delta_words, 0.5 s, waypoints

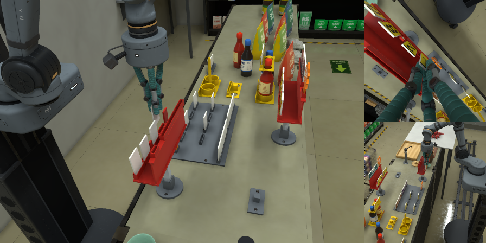R -106 412 618, -1 100 1, -96 -2 29, 8. Base. Camera 649, -5 60 80, 100 9 0

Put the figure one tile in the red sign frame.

R right 9 down 3 near 3 tipaway 0 close 8 B500500500
